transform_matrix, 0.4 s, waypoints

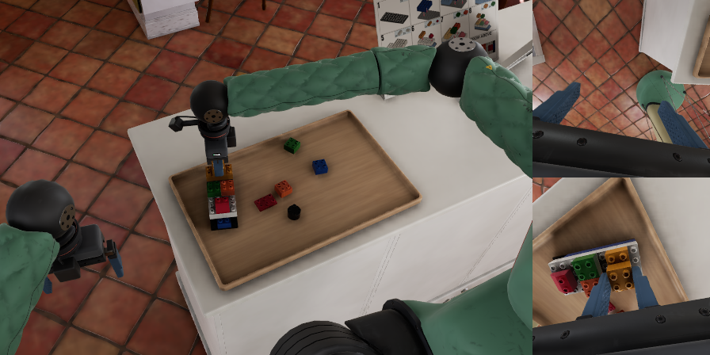R 700 271 91, 0 0 -100, 99 -13 0, 30. L 405 559 231, 0 0 -100, 0 -100 0, 110. Base. Camera -48 360 1033, 58 -16 -80, -26 -97 1
right matrix: 0.127 0.992 0.002 0.700 0.992 -0.127 0.001 0.271 0.001 0.002 -1.000 0.091; gripper: 0.030
left matrix: 1.000 0.000 -0.001 0.405 0.000 -1.000 0.000 0.559 -0.001 0.000 -1.000 0.231; gripper: 0.110
base: 0.000 0.000 0.000

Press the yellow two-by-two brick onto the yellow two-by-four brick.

right matrix: 0.127 0.992 -0.008 0.701 0.992 -0.127 0.001 0.272 0.000 -0.008 -1.000 0.090; gripper: 0.045
left matrix: 1.000 0.001 -0.003 0.406 0.000 -1.000 -0.002 0.560 -0.003 0.002 -1.000 0.230
